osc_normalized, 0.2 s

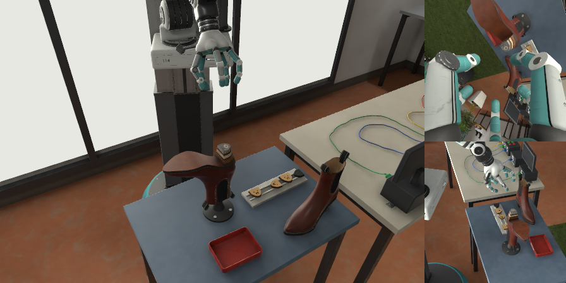R 487 127 500, 48 14 -87, -41 91 -8, 90, tips 0 -53 147, 50 -16 147, 31 43 147, -31 43 147, -50 -16 147. Base. Camera 1348 49 951, -79 5 -62, 7 100 0

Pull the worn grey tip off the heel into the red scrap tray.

[-0.005, -0.005, -0.122, 0.000, 0.000, 0.000, -0.14, 0.000, 0.000, 0.000, 0.000, 0.000, 0.000, 0.000, 0.000, 0.000, 0.000, 0.000, 0.000, 0.000, 0.000, 0.000, 0.000, 0.000, 0.000]
